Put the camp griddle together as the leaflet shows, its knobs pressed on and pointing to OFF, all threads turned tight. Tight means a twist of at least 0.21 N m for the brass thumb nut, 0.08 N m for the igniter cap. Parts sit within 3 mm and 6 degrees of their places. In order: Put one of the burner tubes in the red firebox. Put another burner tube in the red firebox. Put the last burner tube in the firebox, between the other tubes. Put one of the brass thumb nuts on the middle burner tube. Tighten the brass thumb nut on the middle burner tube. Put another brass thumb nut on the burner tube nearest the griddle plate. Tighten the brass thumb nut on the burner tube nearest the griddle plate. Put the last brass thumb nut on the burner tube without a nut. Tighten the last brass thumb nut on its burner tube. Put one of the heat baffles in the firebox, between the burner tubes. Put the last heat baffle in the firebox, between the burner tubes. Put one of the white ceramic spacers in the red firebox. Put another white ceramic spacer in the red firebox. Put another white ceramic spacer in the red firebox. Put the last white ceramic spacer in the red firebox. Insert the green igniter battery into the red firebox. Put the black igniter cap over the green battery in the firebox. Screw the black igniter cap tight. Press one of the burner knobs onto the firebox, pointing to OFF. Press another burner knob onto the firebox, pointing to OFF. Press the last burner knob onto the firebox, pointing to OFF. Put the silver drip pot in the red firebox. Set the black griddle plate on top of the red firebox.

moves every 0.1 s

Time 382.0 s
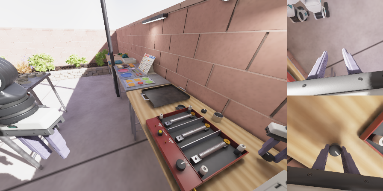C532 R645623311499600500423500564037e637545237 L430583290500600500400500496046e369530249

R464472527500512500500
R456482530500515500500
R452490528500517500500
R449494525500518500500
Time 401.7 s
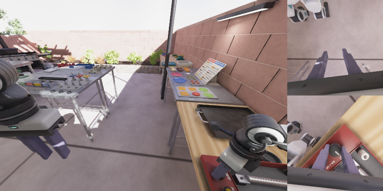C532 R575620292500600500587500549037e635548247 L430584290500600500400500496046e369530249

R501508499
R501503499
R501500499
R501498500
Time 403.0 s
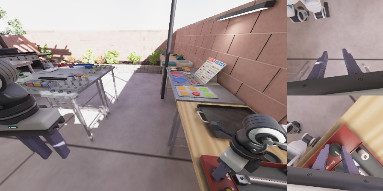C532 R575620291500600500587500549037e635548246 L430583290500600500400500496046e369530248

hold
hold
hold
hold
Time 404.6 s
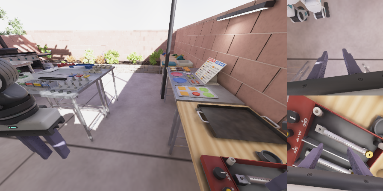C532 R619610279499600499598501517076e635539206 L430584290500600500400500496046e368530248

R558499482500514499500
R557499482500514499500e494499483
R557499482500513499500
R557499483500513499500
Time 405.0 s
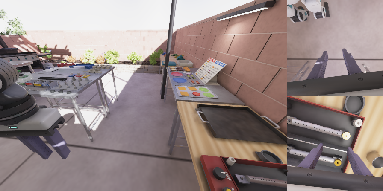C532 R644610271499600500600501497076e632538197 L430584290500600500400500496046e368530248

R557499483500513499500
R557499484500513499500e502501505
R557500485500513499500e504506509
R557502485500512499500
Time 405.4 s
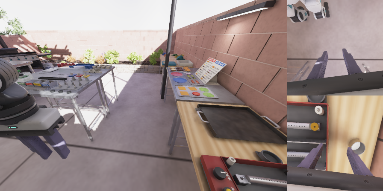C532 R669609264499600500597501477076e633538198 L430584290500600500400500496046e369530248

R552503487500511499500
R539506491499508499500
R525508495499505499500
R512505499
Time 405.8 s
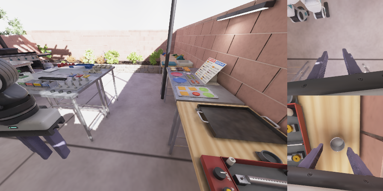C532 R687612259499600500593501464076e635539206 L430584290500600500400500496046e368530248

hold
hold
R499500501500500499500
hold
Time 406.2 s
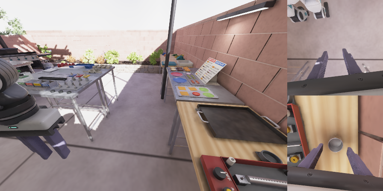C532 R688612259500600500593500464076e635539206 L430584290500600500400500496046e369530248

R500500500
R501503500
R501511500
R501519499
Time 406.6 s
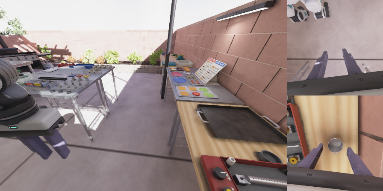C532 R688614259500600500593500464076e635539206 L430584290500600500400500496046e369530248

R501523499
R500523500
R500518500
R500512500e500506500
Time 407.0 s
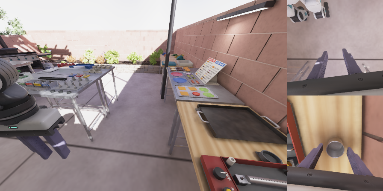C532 R688624259500600500593500464076e636540208 L430584290500600500400500496046e368530248

Re500503500
R500501500
hold
R500500500500500500474
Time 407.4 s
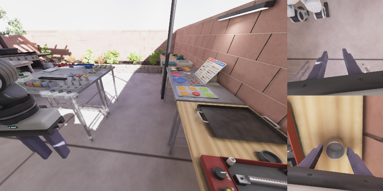C532 R688625259500600500593500464076e636540208 L430583290500600500400500496046e369530248

R500500500
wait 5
R500500500500500500494
hold
hold
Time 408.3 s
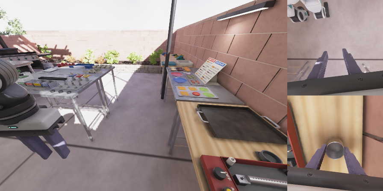C532 R688625259500600500593500464055e636540208 L430583290500600500400500496046e369530248

R497492502
R491483505500501500500
R480475511
R470470518500501500500
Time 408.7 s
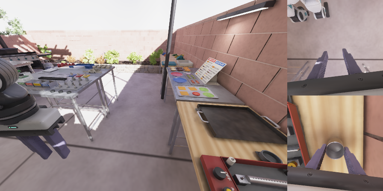C532 R684618261500600500593500463055e635539205 L430583290500600500400500496046e368530249

R465467521500501500500e498498493
R465467521500502501500e499500497
R471473517
R479481512
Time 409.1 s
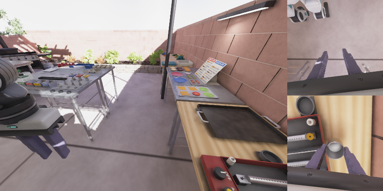C532 R669604270501600500592499461055e634538203 L430583290500600500400500496046e369530249

R489491507
hold
R500500500
hold
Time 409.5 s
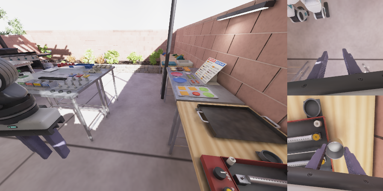C532 R666602271500600500592500461055e634537204 L430583290500600500400500496046e368530248

R500500500 B501500500
B507500495
B519500485
B533499475
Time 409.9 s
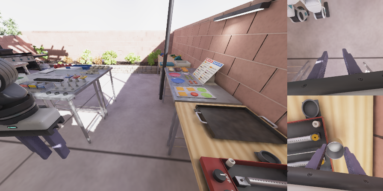C532 R667602272500600500592500461055e635538204 L430583290500600501400500496046e368530246

R500501502 B545499467
R500501501 B553498460
L501500501 B558498455
R501500499 L501500501 B561497453
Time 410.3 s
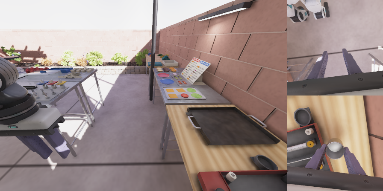C532 R666602271500600500592500461055e635537203 L430583290500600500400500496046e368530243

B560497454
B556498457
B549498463
B539499470
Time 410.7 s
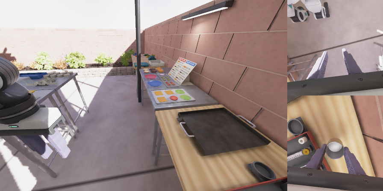C532 R667602271500600500592500461055e635537202 L430583290500600500400500496046e368530245

B526499479
R500499499 B513500490
R499499500 L499499497
R499499500
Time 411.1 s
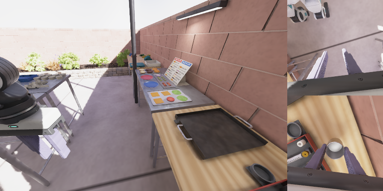C532 R666602272500600500592500461055e635537204 L430583290500600500400500496046e369530249

hold
hold
hold
hold
R499499500
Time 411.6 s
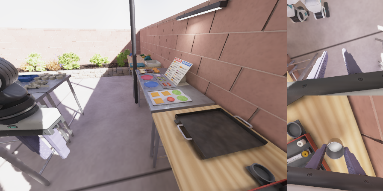C532 R666602271500600500592500461055e634537204 L430583290500600500400500496046e369530249

R493495504500497500500
R484492509500493500500
R470493516500487500500
R459497521500482500500
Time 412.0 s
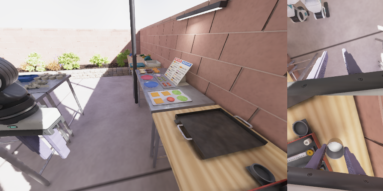C532 R659600275500600500596500472055e635537205 L430583290500600500400500496046e369530249

R453499524500480501500
R452500524500480501500
R452501526500480501500
R455504526500481501500
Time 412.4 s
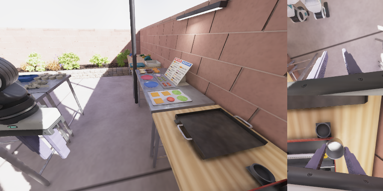C532 R638600286500600500600500502055e636538211 L430583290500600500400500496046e369530249

R465515522500485501500
R475525517500490501500
R486528509
R495525503500498500500
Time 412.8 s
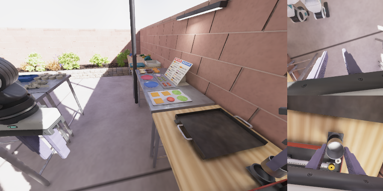C532 R626609293499600499598501518055e637540220 L430583290500600500400500496046e369530248

R499515501
hold
hold
hold
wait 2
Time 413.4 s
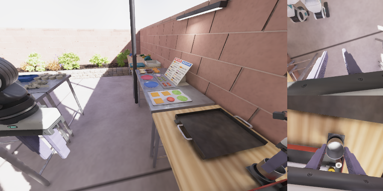C532 R626613294499600499598501519055e637540220 L430583290500600500400500496046e369530248

R500501501
R500504501
R500505501
R500505501
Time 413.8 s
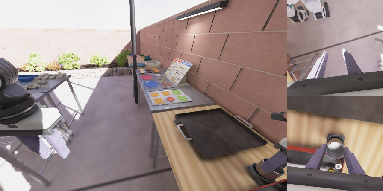C532 R626614294500600499598501519055e637540221 L430583290500600500400500496046e369530248

R500505500
R500505500
R500505500
R500505500
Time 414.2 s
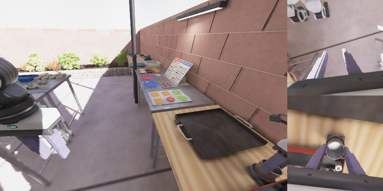C532 R626617294499600499598501519055e637540221 L430583290500600500400500496046e369530248

R500505500
R500505500
R500504500
R500504500
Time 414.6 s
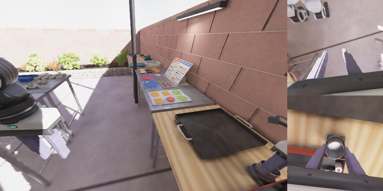C532 R626619294499600499598501519055e637540221 L430583290500600500400500496046e369530248

R500505500
R500505500
hold
hold
R500502500500500500511
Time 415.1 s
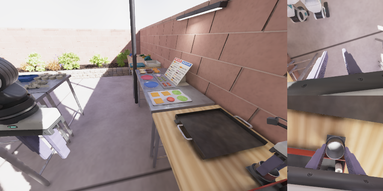C532 R626620294500600499598500519055e638540221 L430583290500600500400500496046e369530249

hold
hold
hold
hold
hold
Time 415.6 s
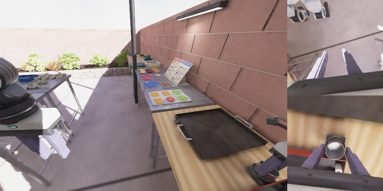C532 R626621294500600499598500519066e637540221 L430583290500600500400500496046e368530248

R499494500
R500484500
R500481503500499500500
R500485510500496500500
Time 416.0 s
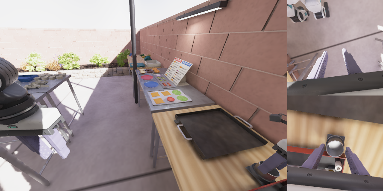C532 R626615295500600499598500520066e637540221 L430583290500600500400500496046e369530249

R499491523500491500500
R500496537500486500500
R501498545500481500466
R502498548500479500500
